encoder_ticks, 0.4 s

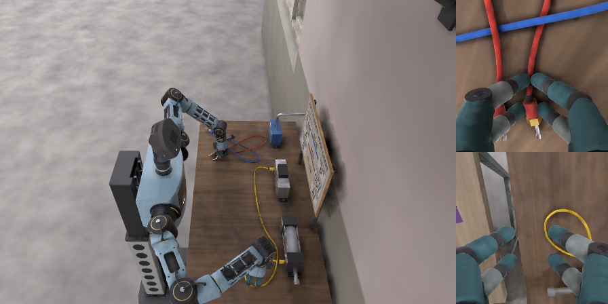R joints 101 72 -95 109 99 -99 -48, 413 -331 1039, -13 1 -99, 9 100 0, 36, tips 18 -26 131, 19 26 131, -19 26 131, -19 -27 131. L joints 52 110 -87 119 -97 53 -49, 278 488 865, 4 2 -100, 49 -87 0, 0, tips 19 6 132, 19 -10 131, -19 -14 129, -19 13 129. Torso joints 730. Base. Camera 305 -913 2342, 0 69 -72, 100 1 1
3194,2872,966,3286,3178,918,1503,36,18,-26,131,19,26,131,-19,26,131,-19,-27,131,2639,3297,1061,3399,943,2654,1493,0,19,6,132,19,-10,131,-19,-14,129,-19,13,129,730,0,0,2048

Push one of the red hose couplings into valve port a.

3193,2873,966,3287,3177,919,1503,35,18,-26,131,19,26,131,-19,26,131,-19,-27,131,2706,3356,1149,3464,1008,2798,1586,0,19,-13,121,19,18,116,-19,7,119,-19,-7,120,731,0,0,2048
